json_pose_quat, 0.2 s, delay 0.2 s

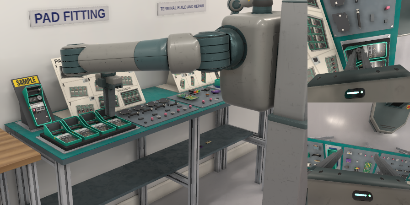R 438 -414 214, 0 0 -100, 0 100 0, 128. L 639 187 42, 0 0 -100, -100 3 0, 19. Base. Camera -617 1140 572, 69 -66 -30, -70 -72 -1
{"right": {"position": [0.438, -0.414, 0.214], "rotation": [0.001, 0.000, -1.000, -0.001], "gripper": 0.128}, "left": {"position": [0.639, 0.187, 0.042], "rotation": [0.001, 0.698, -0.716, 0.001], "gripper": 0.019}, "base": [0.000, 0.000, 0.000]}

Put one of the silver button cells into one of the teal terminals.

{"right": {"position": [0.437, -0.414, 0.214], "rotation": [0.000, 0.000, -1.000, -0.001]}, "left": {"position": [0.640, 0.187, 0.039], "rotation": [0.000, 0.698, -0.716, 0.001], "gripper": 0.015}}
